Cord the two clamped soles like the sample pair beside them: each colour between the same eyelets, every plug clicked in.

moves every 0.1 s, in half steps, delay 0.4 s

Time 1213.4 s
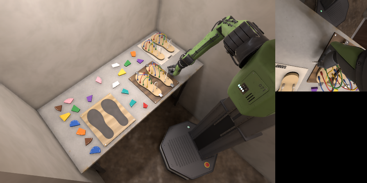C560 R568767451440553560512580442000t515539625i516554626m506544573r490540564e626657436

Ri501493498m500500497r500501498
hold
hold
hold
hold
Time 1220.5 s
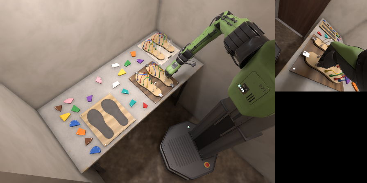C560 R565764430487599509420495440000t515539626i516553626m506544567r490542559e622653440

R504502502
hold
hold
R504504502500502500500
R504508502500504500500
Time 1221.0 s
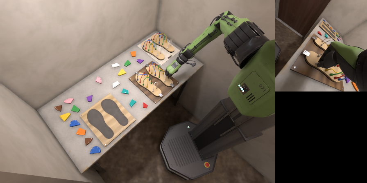C560 R566764431487599509420495440000t515539626i516553626m506544567r490542559e622653440

hold
hold
hold
R501506503500502500500
R501508503500504500500t501512496
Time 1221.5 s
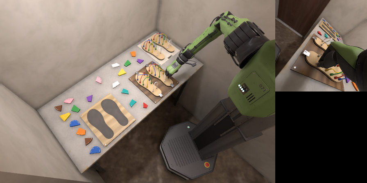C560 R566764431487599508419494441000t515539626i516553626m506544567r490542559e623654440

hold
R503506503
hold
hold
hold
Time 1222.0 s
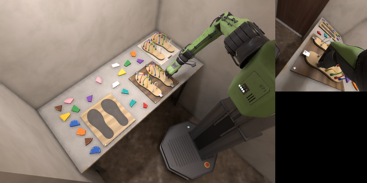C560 R566765431487599508419494442000t515538626i517551626m506544567r490542559e623654439

R503506503501502498500
R501508503501504498500
hold
hold
hold
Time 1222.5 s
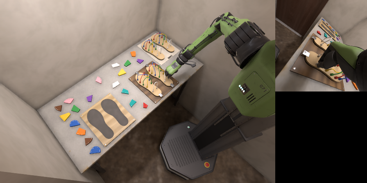C560 R566765431487599509418495442000t515537626i517551625m506544567r490542559e623654440

hold
hold
R505506503
R505506503500502500500
R504502502
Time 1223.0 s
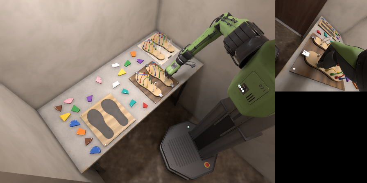C560 R565765431488599509418495443000t515537626i517551625m506544567r490542559e623655439

R502500501501498498500r500500501
R503500499t501509497i501496499m500500501r500499502
Rt500500498i499505500m500500505r500499505
Rt500495499i499511500m500500506r500499505
Rt500494499i498512500m500500506r500499505
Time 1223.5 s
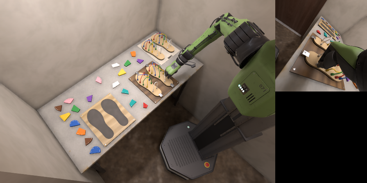C560 R565765431488599509418495443000t515537626i517551625m506544567r490542559e623655439

Rt501494499i499511498
Rt500497500i499505500
Rt500499500i500501500
hold
Rt500501500
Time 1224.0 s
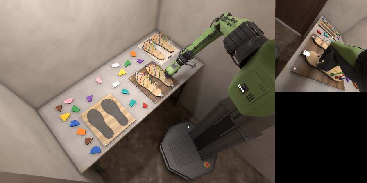C560 R566765431488599509418495443006t515532624i515561625m506543574r490540565e623655439

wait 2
R503496495
R507490490497498497500
R513478482494494495500
R516464474489490490500
R516450474481486489500
R510446474474484490500
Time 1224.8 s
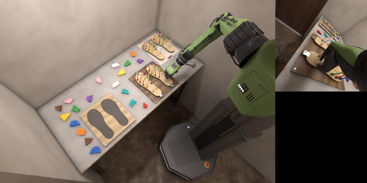C560 R566765430489599509418496443007t515531624i515563625m506544574r490540566e623653440

R490458449480488495500
R469474420490496502500
R459482402498504508500
R458482399501506512500
R458476399503508512500
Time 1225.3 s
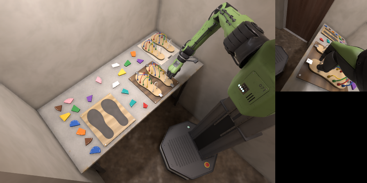C560 R569754423496600493424492435007t515531624i515563625m506543574r490540566e616642446

R459472402505510513500t500495500i500504500
R459468402504510515500t500487500i500513500
R459464404506512516500t500479500i499521500
R460460405506514516500t500475500i499525500
R461458409504514515500t500473500i500526500
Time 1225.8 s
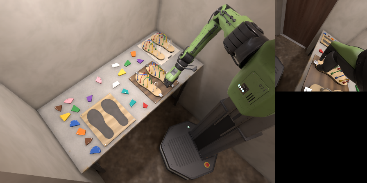C560 R558748397488599493423486438007t515531624i515563625m506543574r490540566e622650442

R467464423503512512500t500475498i500523498
R473474439502510510500t500484498
R482484458
R489490475498504504500
R496496489
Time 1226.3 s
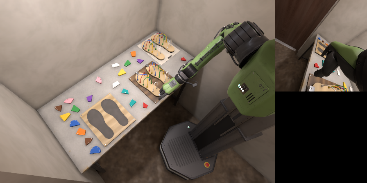C560 R547738372474596500418478447056t515499625i515596626m506544574r490540566e635669423

hold
hold
hold
hold
hold
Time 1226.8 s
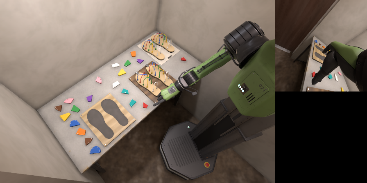C560 R544735364470595501417475450072t515488623i515605624m506544574r490540566e638676414

R502500501
hold
hold
hold
hold
hold
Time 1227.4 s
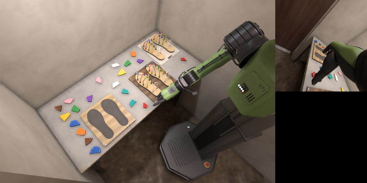C560 R544735364470595501417475450072t515488623i515605624m506544574r490540566e638675414

hold
hold
hold
hold
hold
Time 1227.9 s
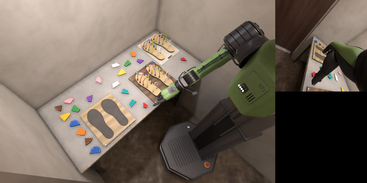C560 R544735364470595501417475450072t515488623i515605624m506544574r490540566e638675414

hold
hold
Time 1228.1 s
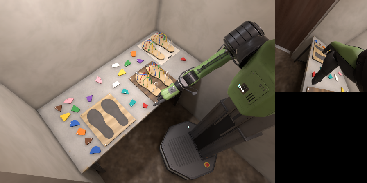C560 R544735364470595501417475450072t515488623i515605624m506544574r490540566e638675414

hold
hold
hold
hold
hold
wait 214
done
